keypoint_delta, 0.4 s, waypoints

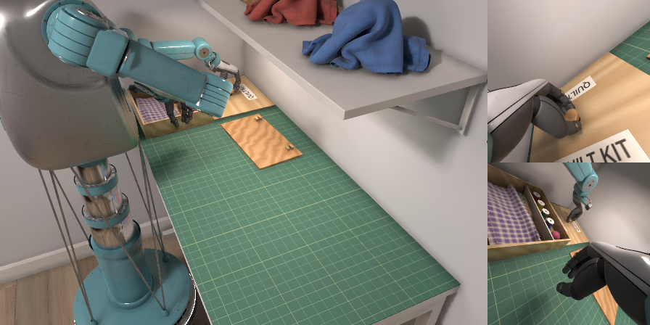R -236 684 1166, 0 100 0, 60 0 80, 20, tips 15 29 124, 21 64 125, 4 64 125. L -84 752 1519, 0 100 0, -84 0 -54, 23, tips 16 -27 124, 21 -65 125, 4 -66 125. Base. Camera 1587, -2 59 80, 100 4 0

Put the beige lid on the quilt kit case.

R500500500497500497503500504t500500500i500500500m500499500 L500493500513500508487500491t502476492i499517494m500508497 B500500500
